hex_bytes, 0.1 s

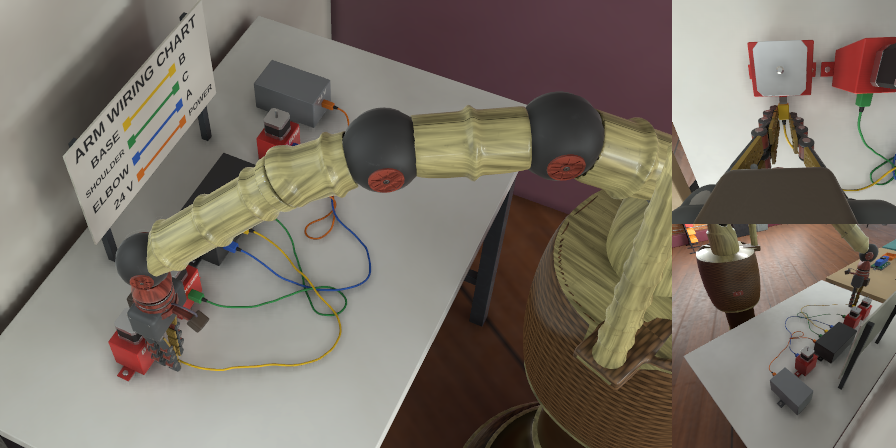R -301 1461 826, 0 100 0, 44 0 90, 15. Base. Camera 2338, -1 80 60, 100 1 0

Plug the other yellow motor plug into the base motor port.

81E8087FE800800800FFF800800800
